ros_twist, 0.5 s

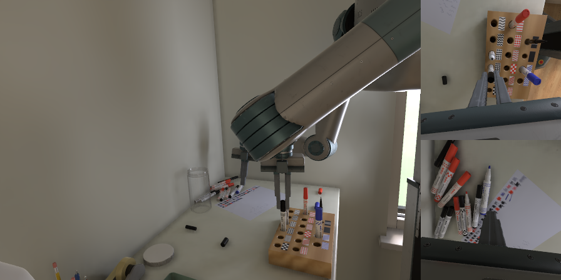R 478 -446 57, 14 7 -99, -96 25 -12, 0. L 353 -41 138, 0 0 -100, -99 15 0, 16. Base. Camera 476 742 530, 12 -97 -21, -99 -11 -8

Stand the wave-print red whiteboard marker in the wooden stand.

right_twist: {linear: {x: 0.066, y: -0.112, z: 0.033}, angular: {x: -0.08, y: 0.10, z: -0.88}}
right_gripper: {position: 0.046}
left_twist: {linear: {x: 0.000, y: 0.000, z: 0.000}, angular: {x: 0.00, y: 0.00, z: 0.00}}
left_gripper: {position: 0.009}
cmd_vel: {linear: {x: 0.000, y: 0.000}, angular: {z: 0.000}}
